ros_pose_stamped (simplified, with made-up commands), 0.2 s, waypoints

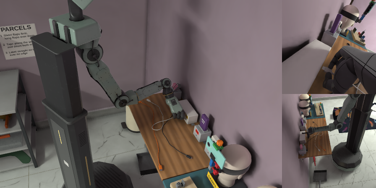R 558 -301 18, 18 -12 -98, -47 -88 2, 4, tips 23 40 128, 24 71 131, 8 54 76, -14 52 68. Base. Camera -644 -1002 1244, 60 53 -60, 67 -74 2
pose: {position: {x: 0.5575, y: -0.3005, z: 0.0182}, orientation: {x: 0.965, y: -0.240, z: 0.104, w: 0.036}}
gripper: {position: 0.0037}
thumb: {thumb_x: 0.0227, thumb_y: 0.0397, thumb_z: 0.1284}
index: {index_x: 0.0240, index_y: 0.0712, index_z: 0.1308}
middle: {middle_x: 0.0083, middle_y: 0.0537, middle_z: 0.0761}
ring: {ring_x: -0.0135, ring_y: 0.0520, ring_z: 0.0677}
base: {forward: 0.0000, left: 0.0000, turn_left: 0.000}

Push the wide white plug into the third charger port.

pose: {position: {x: 0.5603, y: -0.3020, z: 0.0181}, orientation: {x: 0.963, y: -0.247, z: 0.102, w: 0.040}}
gripper: {position: 0.0000}
thumb: {thumb_x: 0.0234, thumb_y: 0.0438, thumb_z: 0.1267}
index: {index_x: 0.0245, index_y: 0.0673, index_z: 0.1288}
middle: {middle_x: 0.0083, middle_y: 0.0535, middle_z: 0.0763}
ring: {ring_x: -0.0135, ring_y: 0.0521, ring_z: 0.0677}
